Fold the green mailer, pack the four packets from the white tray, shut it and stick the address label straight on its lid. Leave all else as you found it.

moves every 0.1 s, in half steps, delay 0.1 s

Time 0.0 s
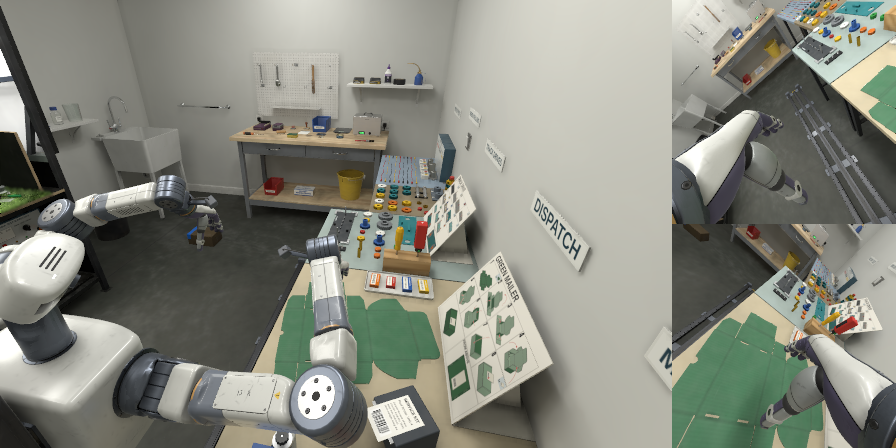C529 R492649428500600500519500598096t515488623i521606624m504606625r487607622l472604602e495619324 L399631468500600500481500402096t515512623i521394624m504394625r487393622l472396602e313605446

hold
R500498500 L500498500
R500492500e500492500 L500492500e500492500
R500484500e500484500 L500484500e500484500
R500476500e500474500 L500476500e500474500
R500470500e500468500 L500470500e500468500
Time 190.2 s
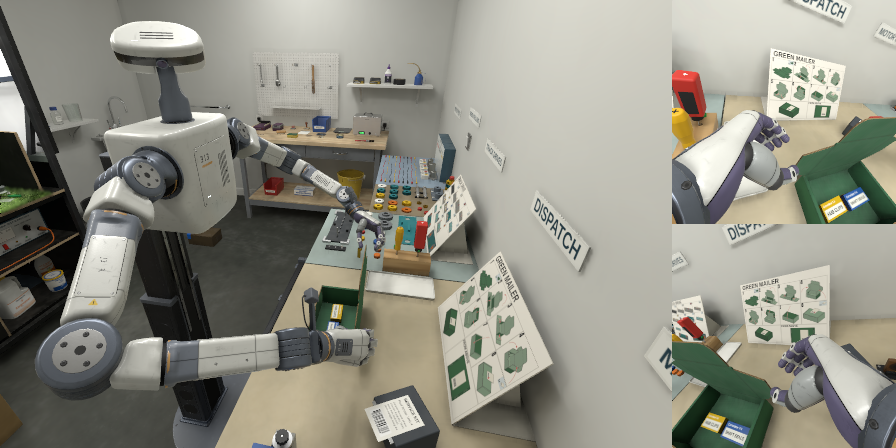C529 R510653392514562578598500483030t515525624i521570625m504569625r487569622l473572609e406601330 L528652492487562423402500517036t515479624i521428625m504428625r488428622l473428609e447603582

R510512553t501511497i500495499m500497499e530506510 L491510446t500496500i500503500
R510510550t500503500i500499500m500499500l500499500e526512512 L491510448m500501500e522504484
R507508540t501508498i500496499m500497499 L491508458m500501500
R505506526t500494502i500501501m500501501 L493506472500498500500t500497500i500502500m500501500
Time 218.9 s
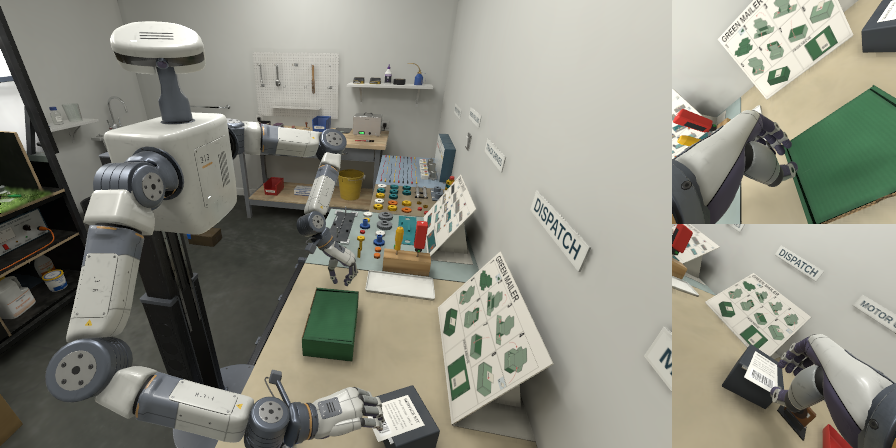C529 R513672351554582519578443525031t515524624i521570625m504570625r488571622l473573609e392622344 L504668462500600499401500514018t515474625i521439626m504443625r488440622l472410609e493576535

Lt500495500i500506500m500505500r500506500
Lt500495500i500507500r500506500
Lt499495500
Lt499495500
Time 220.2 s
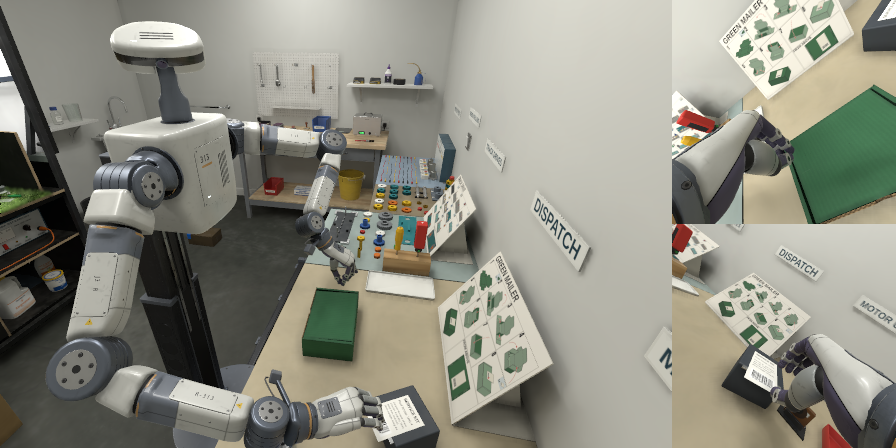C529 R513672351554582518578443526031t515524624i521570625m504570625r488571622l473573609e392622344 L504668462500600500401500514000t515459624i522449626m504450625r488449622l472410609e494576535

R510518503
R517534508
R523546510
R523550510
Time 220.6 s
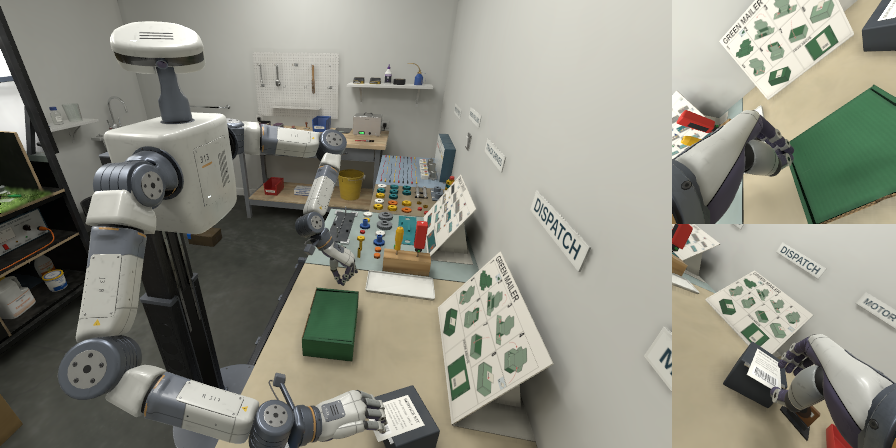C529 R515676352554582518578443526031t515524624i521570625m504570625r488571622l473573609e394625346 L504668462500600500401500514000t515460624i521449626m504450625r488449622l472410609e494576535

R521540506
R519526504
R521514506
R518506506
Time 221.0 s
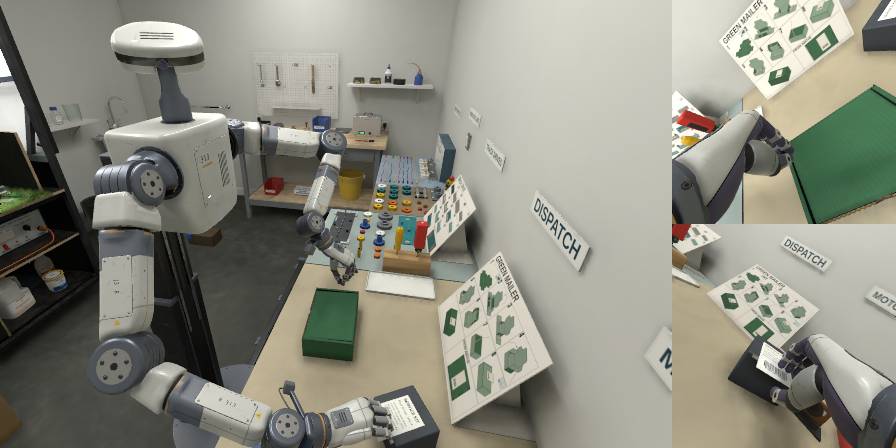C529 R520684354554582519578443525031t515524624i521570625m504570625r488571622l473573609e402630353 L504668462500600500401500514000t515460624i521449626m504450625r488449622l472410609e494576535

R514500505
R508500503
hold
L500500500
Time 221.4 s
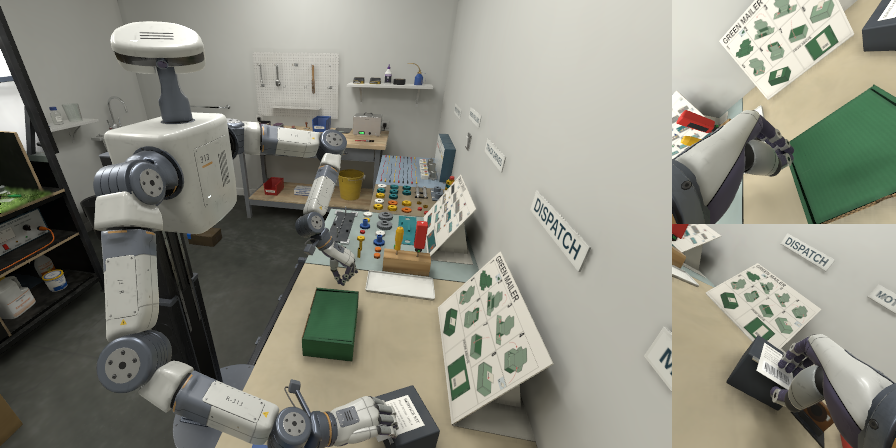C529 R522684354554582518578443526031t515524624i521570625m504570625r488571622l473573609e404630353 L504668462500600500401500514000t515460624i521449626m504450625r488449622l472410609e494576535

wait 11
Rt500505500i500495500m500495500r500494500l500495500
hold
Rt500505500i500495500m500495500r500494500l500495500
Rt500505500i500495500m500495500r500494500l500495500
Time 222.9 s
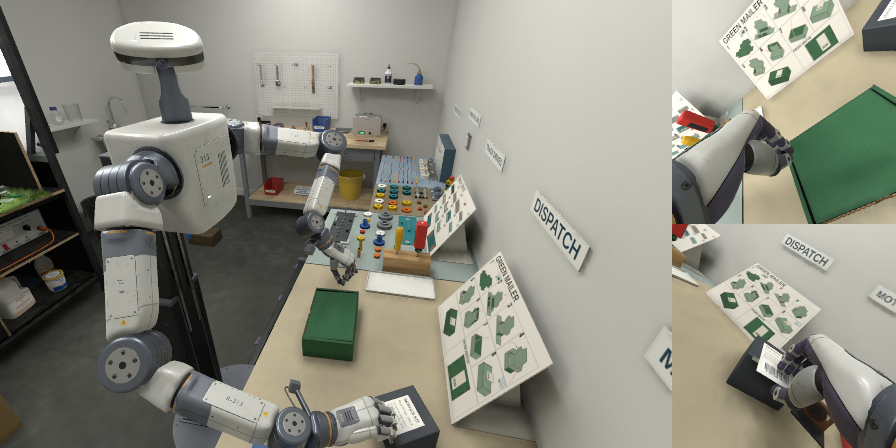C529 R522684354554582518578443526022t515528624i521565625m504565625r488565622l473568609e404630353 L504668462500600500401500514000t515460624i521449626m504450625r488449622l472410609e494576535

Rt500504500i500495500m500495500r500494500l500495500
Rt500504500i500495500m500495500r500494500l500495500
Rt500505500i500495500m500499500r500494499l500495500
Rt500506500i500495500r500494500l500495500
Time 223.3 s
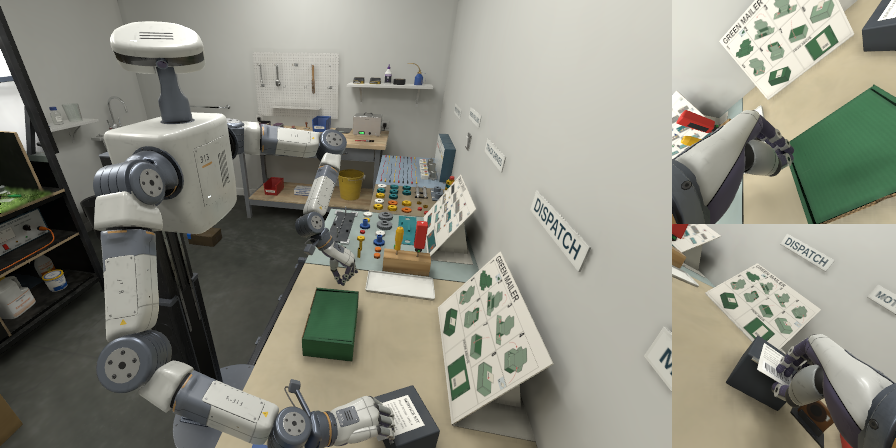C529 R522683354554582518578443526015t515531625i521560626m504562626r488559622l473563609e404630353 L504668462500600500401500514000t515460624i521449626m504450625r488449622l472410609e494576535

Rt500503499i500498499m500497499r500496500l500494500
R503502500t501508497i500496498m500496499r500499500
Rr500498499
R503502500
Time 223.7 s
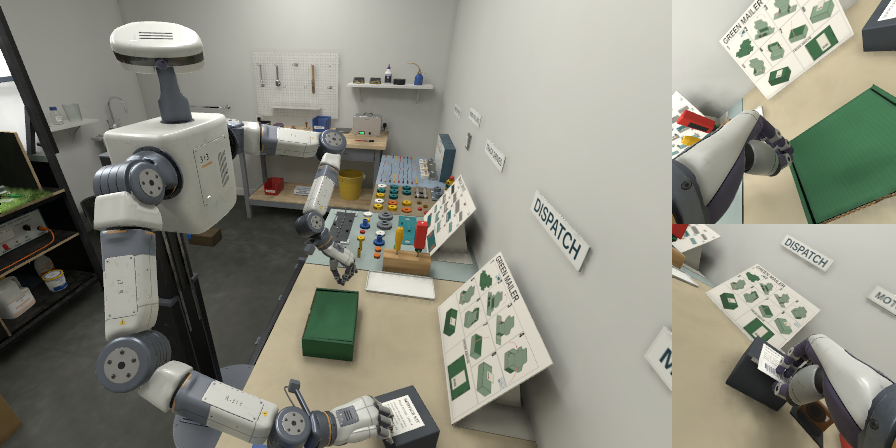C529 R522683354555582518578442526010t515534624i521558625m504560625r488555622l473556609e404630353 L504668462500600500401500514000t515460624i521449626m504450625r488449622l472410609e494576535

hold
R503502500i500497499
R500502500t500506499m500498499
R500500500i500496499
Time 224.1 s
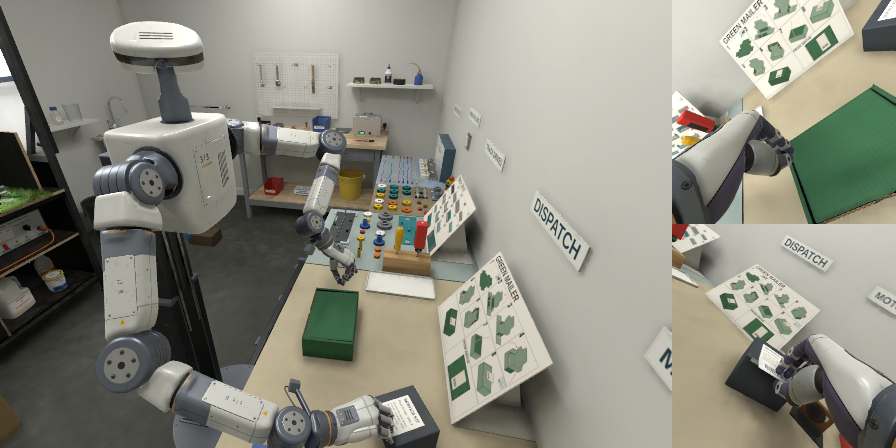C529 R522683354554582518578442526007t515536623i521557625m504559625r488555622l473556609e404630353 L504668462500600500401500514000t515460624i521449626m504450625r488449622l472410609e494576535

Rt500507498i499495499m500497499r500498499
R503500500t501508498i499494498r500497499l500499500
R503500500t501508498i499493498m500497499
R500500500t501508498i500492498m501497499
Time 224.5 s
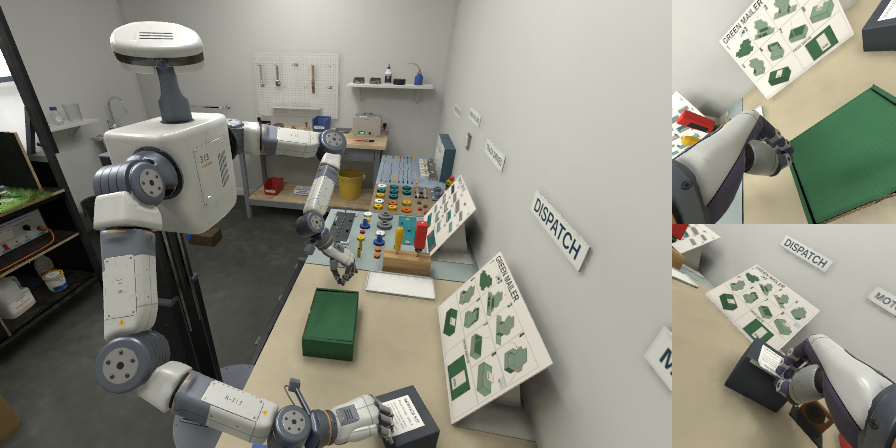C529 R522682354554582519578442526002t515540623i521556625m504558625r487555622l473555609e404629352 L504668462500600500401500514000t515460624i521449626m504450625r488449622l472410609e494576535

Ri500492497m501497499r501496499l500499500
R500502500t501507498i500491497m500497499l500498500
hold
hold
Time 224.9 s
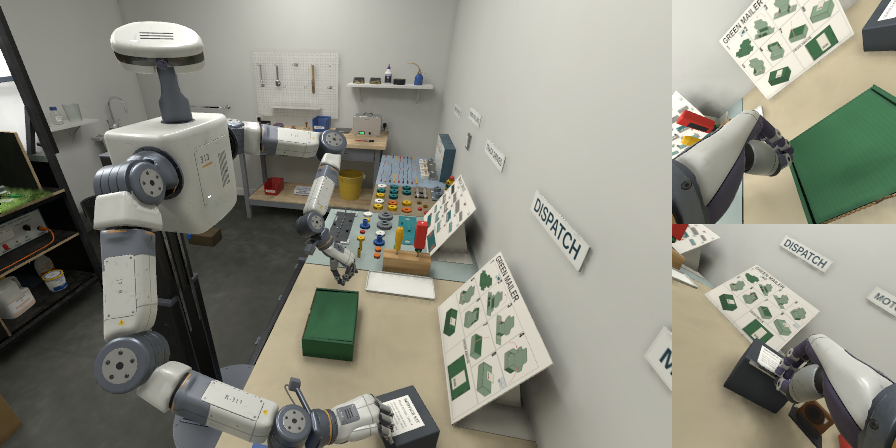C529 R522682354555582519578442526000t515541623i521555625m504556624r488554622l473554609e403629352 L504668462500600500401500514000t515460624i521449626m504450625r488449622l472410609e494576535

Rt501508497
Rr500496498
hold
R498504499
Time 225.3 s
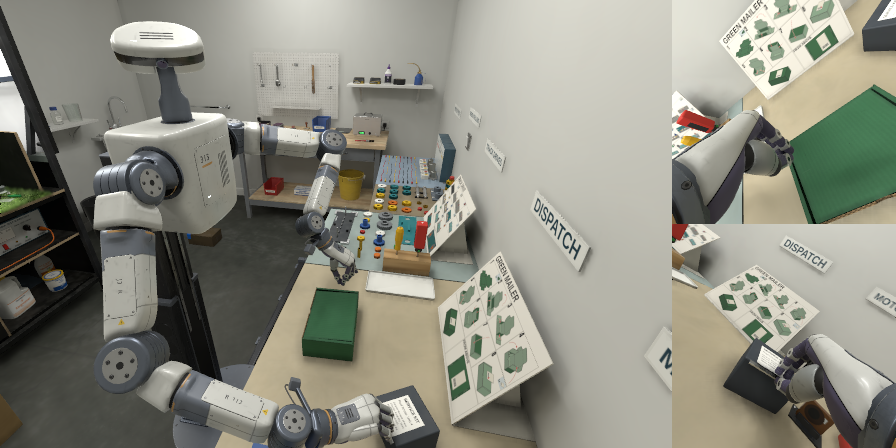C529 R522682354555582519578442526000t515541623i521555625m504556624r487553622l473553609e403629352 L504668462500600500401500514000t515460624i521449626m504450625r488449622l472410609e494576535

hold
Ri499491497
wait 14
Ri499491496m500499501
hold
hold
hold
hold
hold
hold
hold
hold
R498504499t500507498m500498499
Re501486486
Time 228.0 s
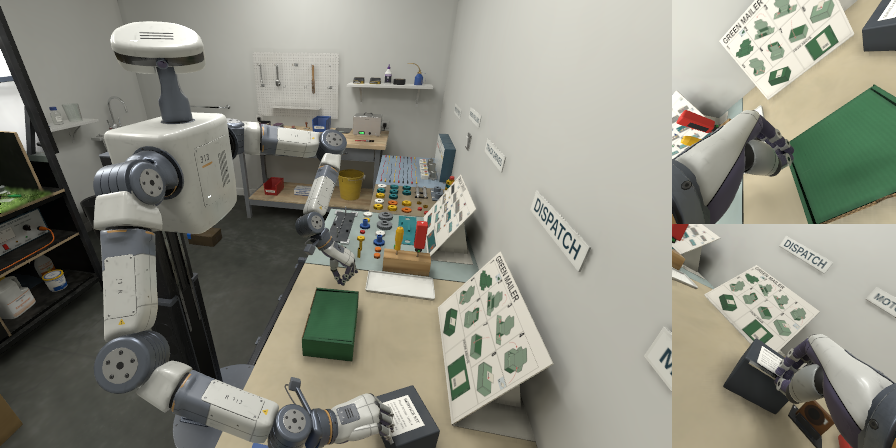C529 R522682355555582519578442526000t515541623i520555625m504556625r487553621l473553609e403629352 L504668462500600500401500514000t515460624i521449626m504450625r488449622l472410609e494576535

Re502474471
Re506468465
Re507468468
Re509470472
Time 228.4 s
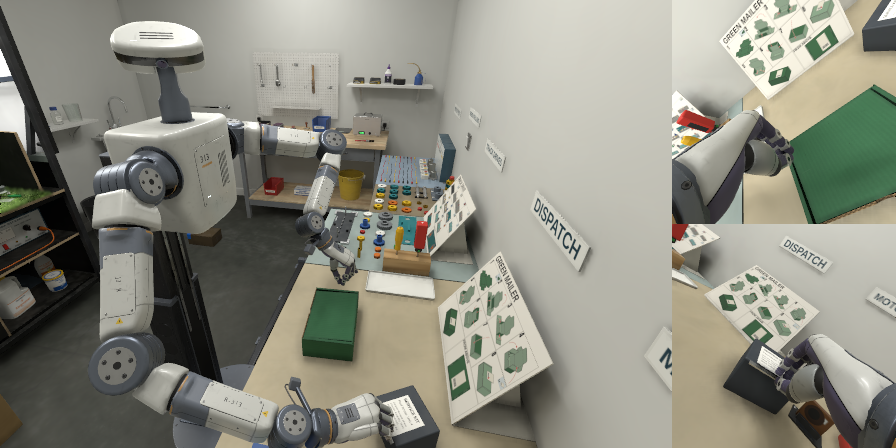C529 R522682355555582519578442526000t515540623i520554625m504556625r487553621l473553609e404625348 L504668462500600500401500514000t515460624i521449626m504450625r488449622l472410609e494576535

Re510470473
Re512472474
Re512472477
Rt501508497i500490496r501498499l500499500e513472480
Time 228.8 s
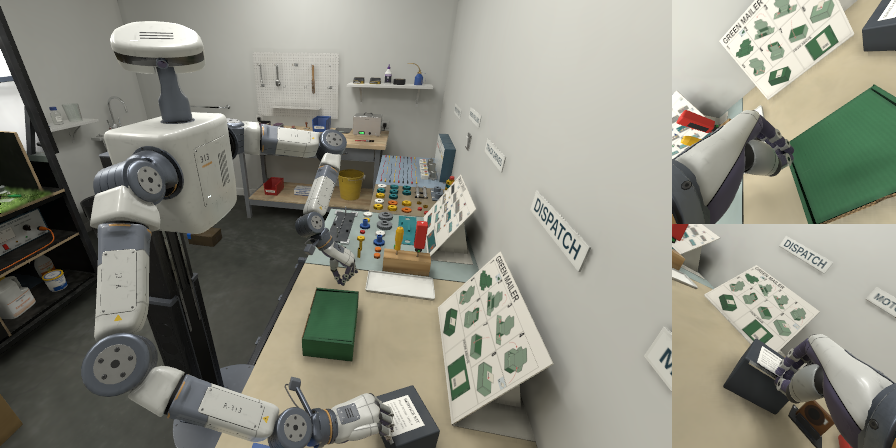C529 R522682355555582519578442526000t515541623i520554625m504555625r487553621l473553609e406620343 L504668462500600500401500514000t515460624i521449626m504450625r488449622l472410609e494576535

Re514472481
Re514472481
Re516474482
Re516474485
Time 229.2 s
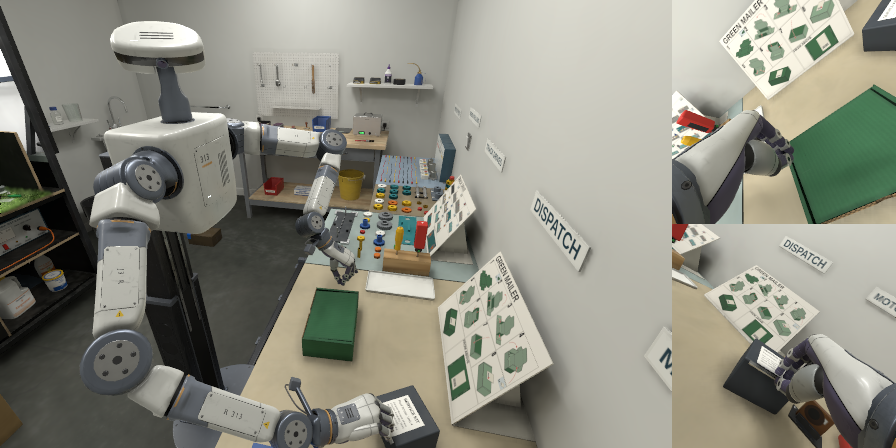C529 R522681355555582519577442526000t515541623i521554625m504555625r488553621l473552609e409615339 L504668462500600500401500514000t515460624i521449626m504450625r488449622l472410609e494576535

Re518472486
Re521470486
Re521470486
Re522470487
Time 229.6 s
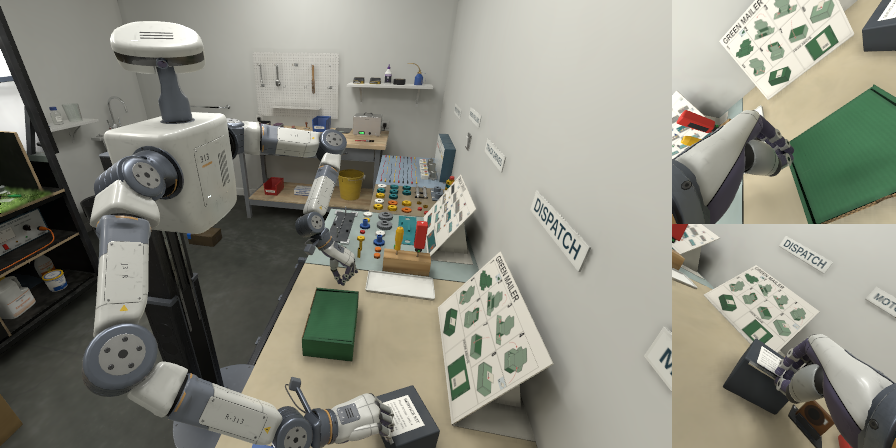C529 R522681355555582519577442526000t515541623i521554625m504555625r488553621l473552609e412609336 L504668462500600500401500514000t515460624i521449626m504450625r488449622l472410609e494576535

hold
R498500499
R498496499500500500500
R500490500
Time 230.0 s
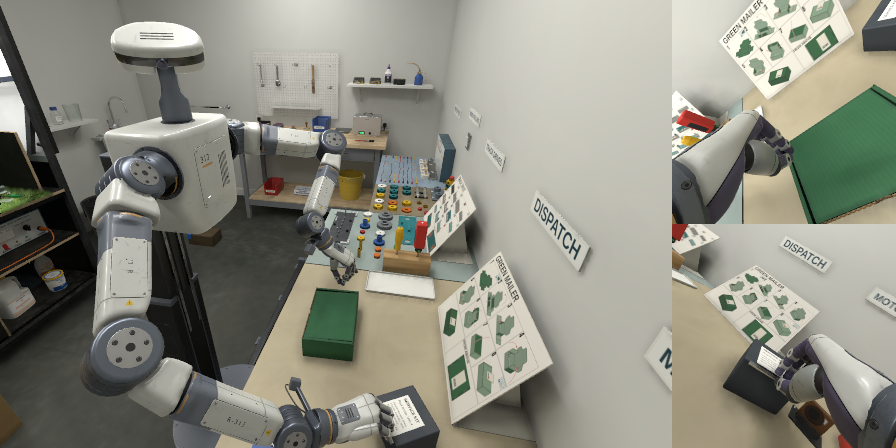C529 R522681355555582519577442526000t515541623i521554625m504555625r488553621l473552609e415605334 L504668462500600500401500514000t515460624i521449626m504450625r488449622l472410609e494576535

R500482500500500497500r500499499
R501474498501500496500
R498466499502500494500m501498499r499501501
R496458499504500491500r500502501
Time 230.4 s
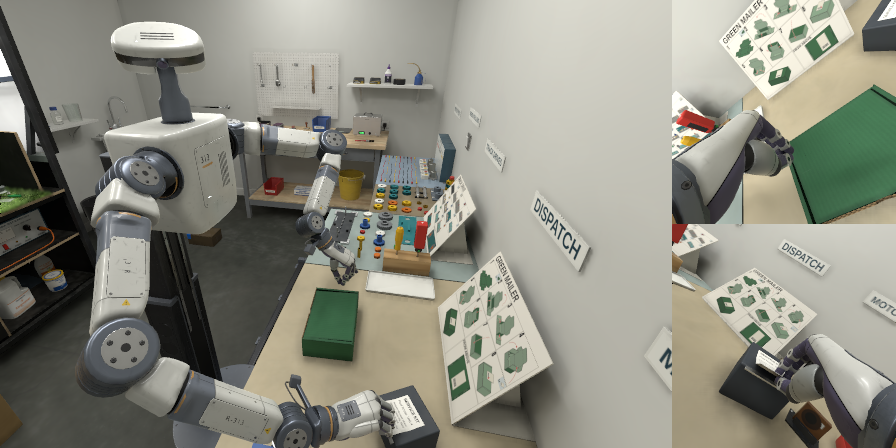C529 R523678355556581519576441525000t515542623i521552624m504554625r488551620l473552609e414605334 L504668462500600500401500514000t515460624i521449626m504450625r488449622l472410609e494576535

R491448498505500486500t501504499i499494498 L504502505
R484434498506500479500t501502500i499496499r500500501 L510508517
R473432510506504475500e451492486 L515512526
R460442533506508475500t501504499i500496498r500499500 L516514529
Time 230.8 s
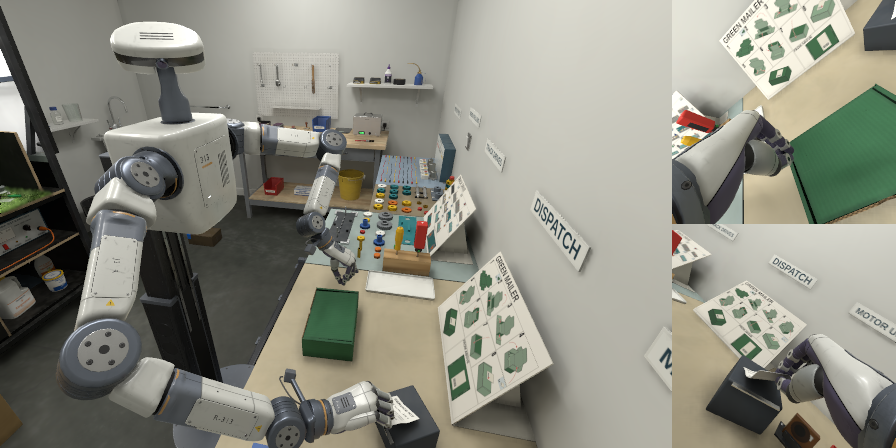C529 R521666354565573521569432523000t514541623i520551624m505554624r488553622l473552609e405602330 L505669464500600500401500514000t515460624i521449626m504450625r488449622l472410609e493576537

R451464561506514479500r500498499 L513510522e492508524
R443484582503520482500t502506498i500495498 L508506513e493510520
R438496599502524487500t502507498
R435500603501524488500t502508498i499494498m500498499
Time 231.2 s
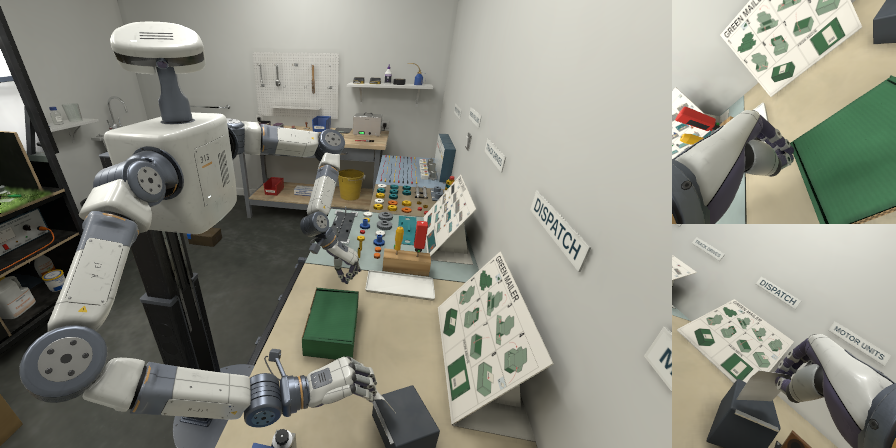C529 R513659364575564517562423515000t515541623i521551624m505554624r488551621l473552609e395606331 L507670467500600500401500514000t515460624i521449626m504450625r488449622l472410609e492577540

R435500603500524487500t501504499i499495498l500499500
R436502602500526487500e442566567
R436502602501526488500t502504499i500495498e450566573
R439502601501526488500m500497499e455562579
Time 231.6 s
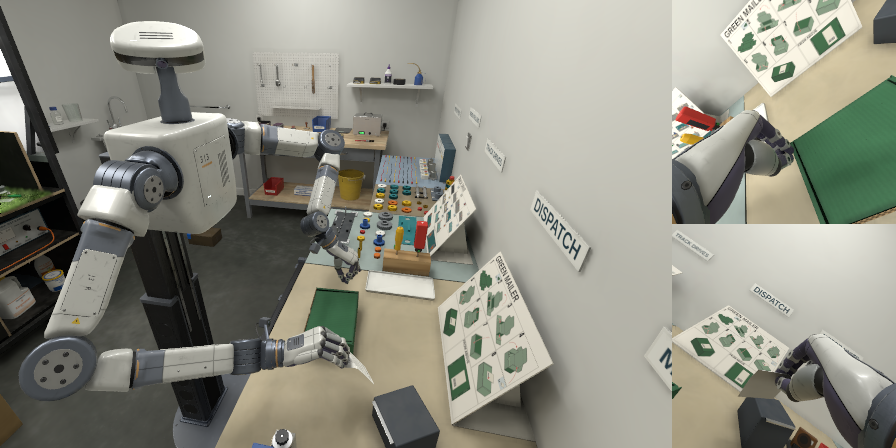C529 R500659384582557504557418504000t515541623i520552624m504554624r488551621l473552609e380621343 L507670467500600500401500514000t515460624i521449626m504450625r488449622l472410609e492578541

R445502604500522490500
R458502606500518490500
R480504610500512493500
R500508613
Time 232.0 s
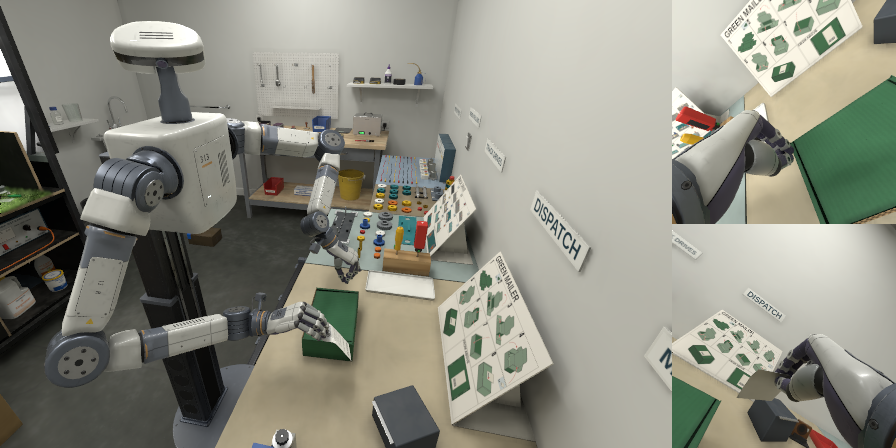C529 R489659403585551491551414495000t515541624i521552624m504554624r488551621l473551609e372633360 L507670467500600500401500514000t515460624i521449626m504450625r488449622l472410609e492578541

R516510615
R520510613e532542587
R518508599500500500500e532532574
R513504575
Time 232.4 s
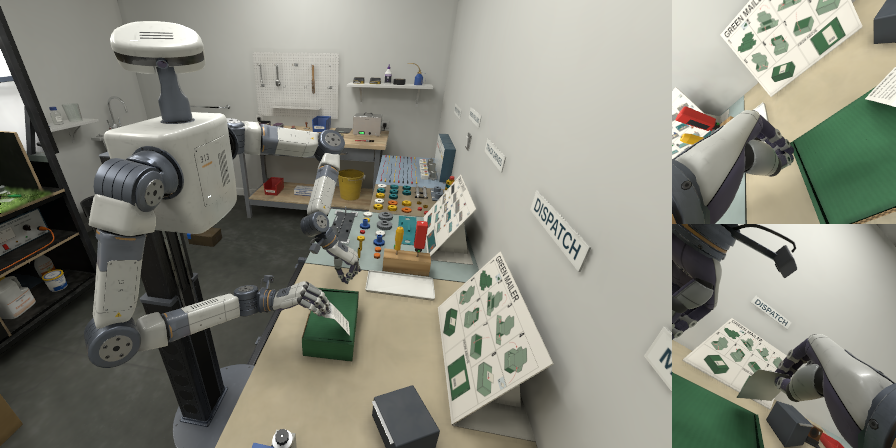C529 R491660426586550489550413493000t515541624i521552624m504553624r488551621l473551609e375642378 L507671467500600500401500514000t515460624i521449626m504450625r488449622l472410609e492578540

R509502544
R504502518
Rt502506498l500499500
hold
